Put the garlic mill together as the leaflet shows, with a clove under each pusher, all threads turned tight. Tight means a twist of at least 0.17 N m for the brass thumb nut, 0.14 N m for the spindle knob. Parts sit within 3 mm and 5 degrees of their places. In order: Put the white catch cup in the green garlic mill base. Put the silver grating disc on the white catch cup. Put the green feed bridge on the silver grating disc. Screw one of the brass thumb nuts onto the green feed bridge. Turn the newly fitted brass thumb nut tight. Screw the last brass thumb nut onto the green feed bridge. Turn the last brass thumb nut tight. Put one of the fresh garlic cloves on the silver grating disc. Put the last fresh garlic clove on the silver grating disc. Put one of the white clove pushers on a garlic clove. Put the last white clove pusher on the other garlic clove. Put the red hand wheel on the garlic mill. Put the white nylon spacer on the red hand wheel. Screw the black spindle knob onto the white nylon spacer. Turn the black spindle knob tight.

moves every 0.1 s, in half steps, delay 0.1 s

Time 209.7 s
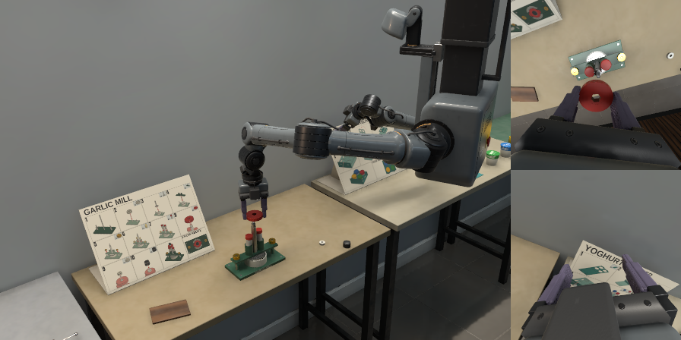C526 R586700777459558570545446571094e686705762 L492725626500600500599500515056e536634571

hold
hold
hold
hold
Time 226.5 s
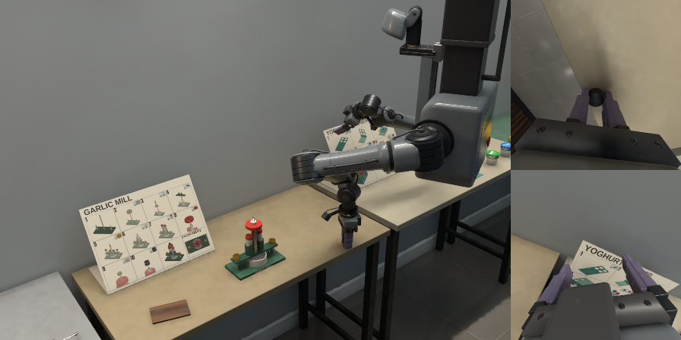C526 R586699777459558570545446571094e686705762 L577776657500600500489500599027e536672607

L497482500
L494466500500496500500
L482464495500482500500e491472484
L467468490499466499500e490474471
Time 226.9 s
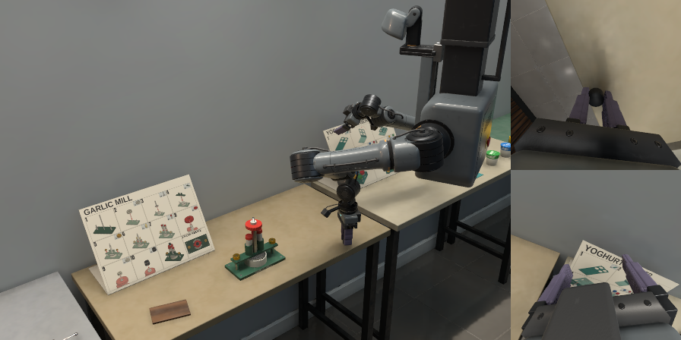C526 R586699777459558570545446571094e686705762 L576772657500600500485500599027e535669606

L447464486499446499500e488472454
L430456482500430500500
L419450478500420500500
L416448478500416500500
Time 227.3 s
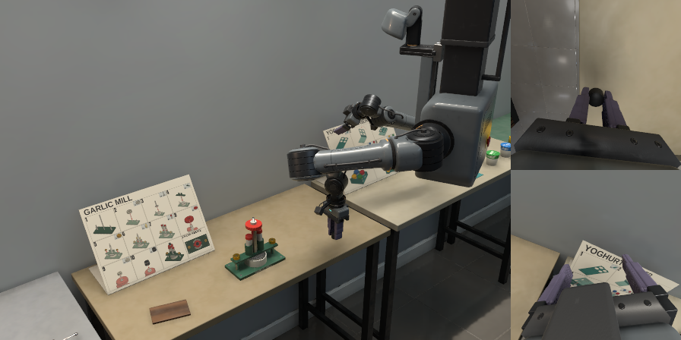C526 R586699777459558570545446571094e686705762 L563763653501600500444500583027e533663596

L415448477497414500500
L413448478497414500500e500458455
Re501492501 L413446478500412500500e501446459
Re497504500 L413446478500412500500e503446465
